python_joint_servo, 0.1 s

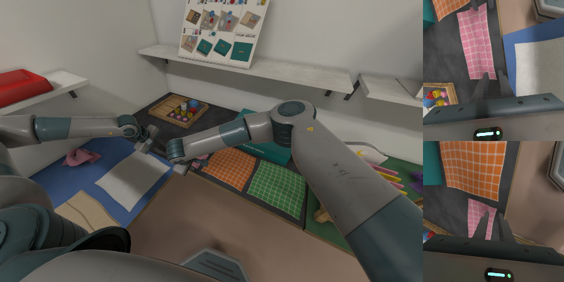R joints 89 -17 -111 94 -118 77 40, 496 239 791, 43 6 -90, -89 20 -41, 26. L joints 87 79 -110 118 -109 46 -59, 536 419 791, 37 -22 -90, -89 19 -41, 28. Torso joints 648. Base. Head 18 45. Camera 132 29 1375, 67 22 -71, 31 -95 0
right.servo_j([1.559, -0.303, -1.938, 1.641, -2.058, 1.349, 0.703])
right.gripper.move(0.026)
left.servo_j([1.521, 1.383, -1.918, 2.065, -1.894, 0.796, -1.031])
left.gripper.move(0.028)
torso.move(0.648)
base.move(0.000, 0.000, 0.000)
head.move(0.313, 0.785)

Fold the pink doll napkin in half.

right.servo_j([1.559, -0.258, -1.884, 1.598, -1.961, 1.309, 0.590])
right.gripper.move(0.018)
left.servo_j([1.563, 1.318, -1.901, 2.006, -1.776, 0.917, -1.071])
left.gripper.move(0.018)
head.move(0.314, 0.785)
